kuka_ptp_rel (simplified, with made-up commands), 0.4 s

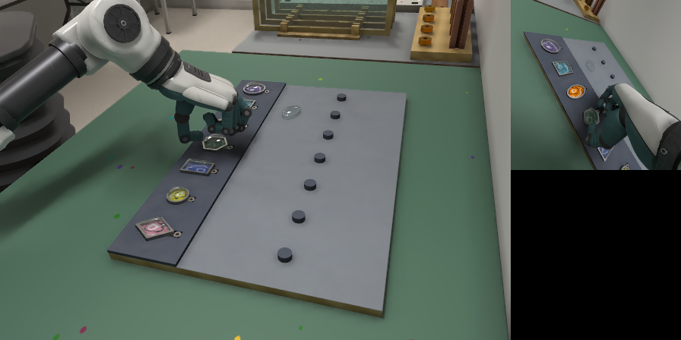R joints -5 43 128 25 -77 33, 419 -353 27, 0 0 -100, 99 -13 0, 21, tips 17 21 106, 17 72 108, 7 44 73, -10 40 63, -22 39 57. Torso joints 285. Base. Camera 308 -923 380, 23 78 -59, 94 -34 -8

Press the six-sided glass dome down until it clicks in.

PTP_REL {A1 4.98, A2 -4.25, A3 -3.65, A4 -0.65, A5 -2.24, A6 -4.67}
SET_ring({ring_x 0.0, ring_y -0.3, ring_z 1.2})
SET_little({little_x 0.1, little_y 0.7, little_z 1.2})
